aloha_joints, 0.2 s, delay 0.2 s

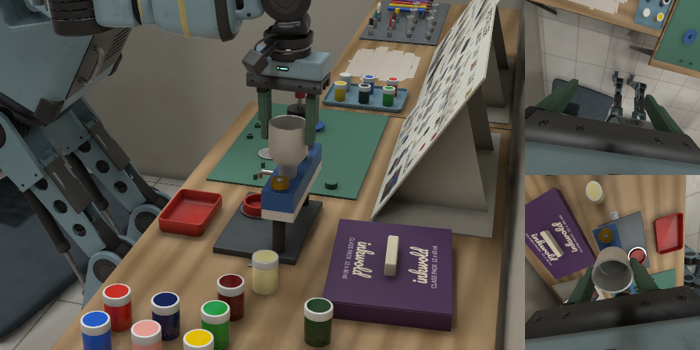R joints 130 57 -96 63 -86 95 102, 579 -509 187, 2 0 -100, -100 9 -2, 57. L joints 153 54 -84 119 127 -108 73, 351 239 357, 0 0 -100, 0 -100 0, 110. Torso joints 391. Camera 849 -1649 703, -23 86 -45, 96 26 1
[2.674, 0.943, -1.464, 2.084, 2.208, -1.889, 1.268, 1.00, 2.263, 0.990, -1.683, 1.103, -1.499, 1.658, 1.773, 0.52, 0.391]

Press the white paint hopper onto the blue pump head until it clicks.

[2.674, 0.937, -1.464, 2.077, 2.207, -1.891, 1.267, 1.00, 2.244, 0.994, -1.685, 1.107, -1.498, 1.639, 1.772, 0.43, 0.390]
